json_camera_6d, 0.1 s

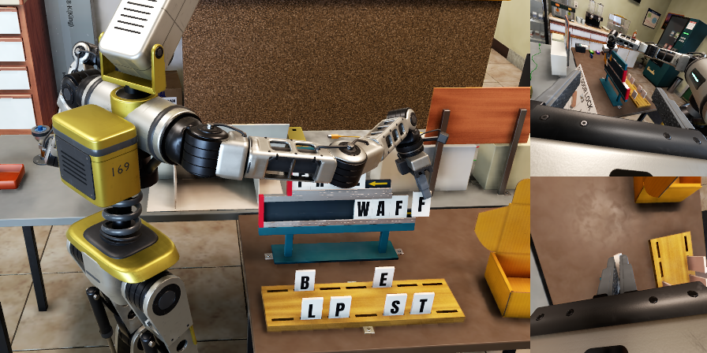R 417 43 1574, 37 87 33, 11 31 -94, 6. L -308 -291 1646, 93 26 -25, -34 39 -86, 110. Base. Camera 1804, 4 -87 -50
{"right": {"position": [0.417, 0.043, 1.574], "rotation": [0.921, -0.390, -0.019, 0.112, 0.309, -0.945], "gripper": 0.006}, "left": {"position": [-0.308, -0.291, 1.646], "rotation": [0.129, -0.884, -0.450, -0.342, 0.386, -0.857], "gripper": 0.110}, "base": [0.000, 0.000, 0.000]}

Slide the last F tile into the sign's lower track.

{"right": {"position": [0.416, 0.042, 1.579], "rotation": [0.920, -0.392, -0.020, 0.112, 0.313, -0.943], "gripper": 0.000}, "left": {"position": [-0.308, -0.291, 1.646], "rotation": [0.129, -0.883, -0.450, -0.342, 0.387, -0.856], "gripper": 0.110}, "base": [0.000, 0.000, 0.000]}
